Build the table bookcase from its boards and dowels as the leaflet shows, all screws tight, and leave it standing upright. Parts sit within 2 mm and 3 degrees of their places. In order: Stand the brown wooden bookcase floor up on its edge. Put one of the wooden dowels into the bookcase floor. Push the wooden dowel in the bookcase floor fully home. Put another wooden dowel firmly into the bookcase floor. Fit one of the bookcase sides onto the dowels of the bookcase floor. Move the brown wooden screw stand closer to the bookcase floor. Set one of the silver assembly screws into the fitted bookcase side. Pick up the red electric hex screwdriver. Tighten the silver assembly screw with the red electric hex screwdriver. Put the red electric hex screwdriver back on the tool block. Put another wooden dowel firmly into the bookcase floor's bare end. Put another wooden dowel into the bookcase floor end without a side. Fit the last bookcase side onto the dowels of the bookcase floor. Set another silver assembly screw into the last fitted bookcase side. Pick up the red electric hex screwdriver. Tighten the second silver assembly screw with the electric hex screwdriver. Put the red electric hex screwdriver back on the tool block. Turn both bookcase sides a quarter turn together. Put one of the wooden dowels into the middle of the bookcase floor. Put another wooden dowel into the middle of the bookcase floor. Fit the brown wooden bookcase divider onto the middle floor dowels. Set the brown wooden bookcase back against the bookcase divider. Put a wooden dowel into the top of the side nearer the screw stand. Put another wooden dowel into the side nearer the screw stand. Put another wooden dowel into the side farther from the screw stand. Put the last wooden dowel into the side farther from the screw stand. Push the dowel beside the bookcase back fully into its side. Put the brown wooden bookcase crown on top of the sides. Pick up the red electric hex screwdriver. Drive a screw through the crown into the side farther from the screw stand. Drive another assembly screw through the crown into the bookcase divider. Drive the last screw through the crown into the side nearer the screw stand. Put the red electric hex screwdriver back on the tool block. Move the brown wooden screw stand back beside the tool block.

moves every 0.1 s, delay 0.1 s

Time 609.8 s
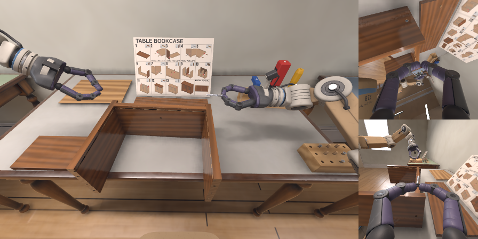C545 R533566344400500506506500600003t500489630i500509630e609570285 L436563345571567521504466594009t500518643i500493644e378532280 E500544

Lt500481492i500524485
Lt500466480i500542465
Lt500468479i500540462
Lt500476485i500531474
Lt500482490i500525482
Lt500488494i500518489
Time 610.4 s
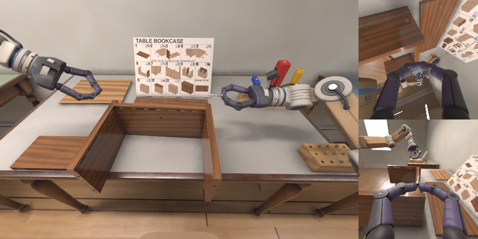C545 R533566344400500506506500600003t500489630i500509630e609570285 L436563345571567521504466594000t500511641i500500640e378532280 E500544

Lt500495497i500510495
Lt500501500i500502500
Lt500507502i500493504
Lt500508503i500489505
hold
Lt500486494i500518489
Lt500469482i500539468
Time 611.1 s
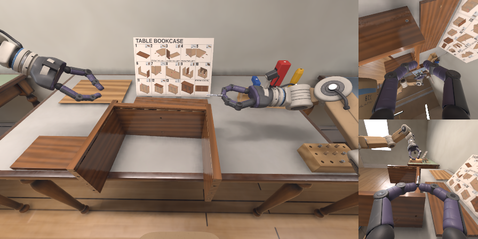C545 R533566344400500506506500600003t500489630i500509630e609570285 L436563345571567521504466594005t500516643i500494643e378532280 E500544

Lt500465476i500544458
Lt500474483i500533470
Lt500481488i500526479
Lt500487492i500520486
Lt500492496i500512493
Lt500499499i500504498
Lt500505502i500495503
Lt500509503i500488506
